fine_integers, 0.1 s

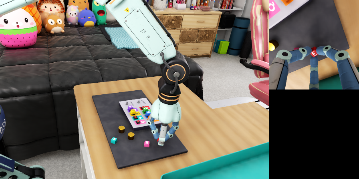R 533 -192 42, -1 0 -100, 51 -86 -1, 14, tips 0 -15 146, 12 7 146, -14 8 146. Base. Camera 240 -656 517, 33 81 -49, 94 -34 7
53324,-19178,4177,-30237,-8306,167,1390,0,-1506,14589,1213,709,14611,-1360,792,14619,0,0,0

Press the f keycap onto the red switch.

53535,-16590,7003,-28990,-11986,174,44,0,-639,14202,233,156,14052,-325,92,14080,3,-2,1
